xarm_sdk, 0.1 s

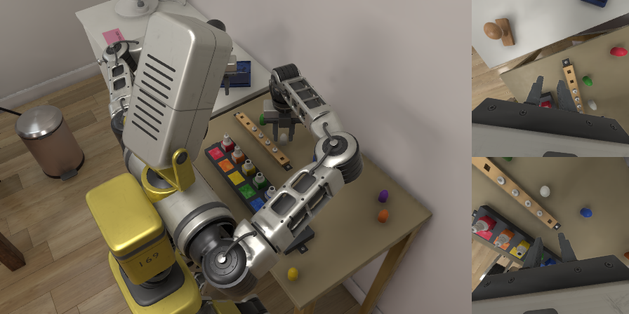R 419 88 123, -1 -1 -100, 81 -59 0, 31. L 378 360 130, 0 0 -100, 82 -57 0, 28. Base. Camera -85 -517 962, 32 56 -76, 83 -55 -6
right.set_servo_cartesian([418.6, 88.4, 123.2, -179.9, 0.7, 53.6])
right.set_gripper_position(242)
left.set_servo_cartesian([377.9, 360.1, 130.3, -179.7, 0.1, 55.4])
left.set_gripper_position(219)
base.move(0.0, 0.0, 0.0)

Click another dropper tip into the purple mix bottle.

right.set_servo_cartesian([422.5, 122.3, 87.2, -180.0, 0.3, 53.7])
left.set_servo_cartesian([378.1, 359.4, 130.2, -179.8, 0.1, 55.4])
